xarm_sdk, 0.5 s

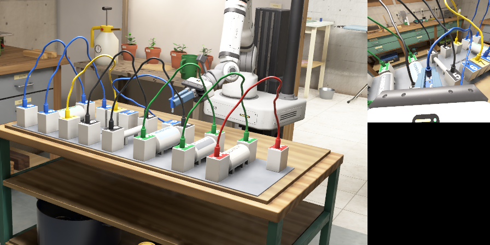R 632 152 1011, 91 -20 -35, -23 -97 -2, 13. Base. Camera 1876 1263 1424, -73 -63 -28, -66 75 6
arm.set_servo_cartesian([632.4, 151.8, 1011.2, -176.7, -69.2, -16.1])
arm.set_gripper_position(102)
base.move(0.0, 0.0, 0.0)

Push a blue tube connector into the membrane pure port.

arm.set_servo_cartesian([642.4, 152.9, 989.0, -179.6, -70.1, -11.2])
arm.set_gripper_position(3)
base.move(-0.1, 0.0, 0.0)
